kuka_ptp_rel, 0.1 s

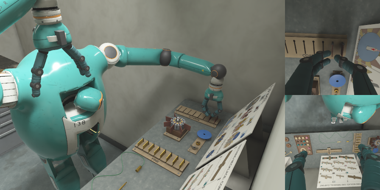R joints 119 63 -45 114 135 -115 5, 270 -140 436, 0 1 -100, 0 100 1, 126, tips 0 -75 146, 12 74 147, -12 74 147. L joints 50 74 -35 76 -100 90 8, 481 502 58, -1 1 -100, 100 -2 -1, 8, tips 0 13 145, 12 -12 147, -12 -12 147. Torso joints 473. Base. Camera 742 -399 660, -54 69 -48, 79 61 -2

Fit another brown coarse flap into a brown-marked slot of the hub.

L: PTP_REL {A1 -0.14, A2 -0.01, A3 -0.03, A4 -0.31, A5 -0.01, A6 -0.23, A7 -0.34}
L: GRIP(8.3)
